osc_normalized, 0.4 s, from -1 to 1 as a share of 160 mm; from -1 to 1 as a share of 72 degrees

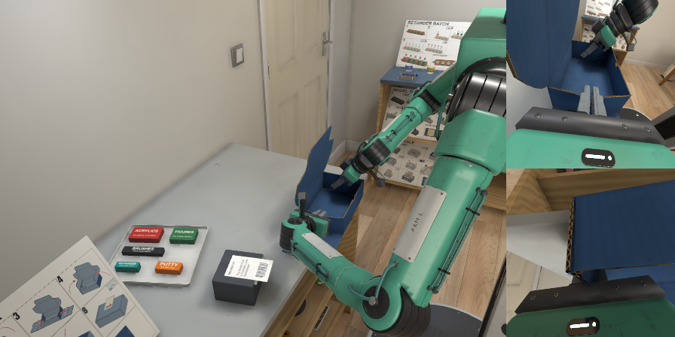R 486 -106 851, 64 -1 -77, -7 100 -7, 13. L 447 116 880, 3 -94 -33, -100 -2 -2, 5. Base. Camera 64 1026 1649, 49 -71 -52, -85 -53 -7

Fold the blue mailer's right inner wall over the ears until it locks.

[-0.001, 0.000, -0.090, 0.000, 0.000, 0.000, 0.78, -0.003, 0.000, 0.001, 0.000, 0.000, 0.000, 0.86, 0.001, -0.001, -0.001]
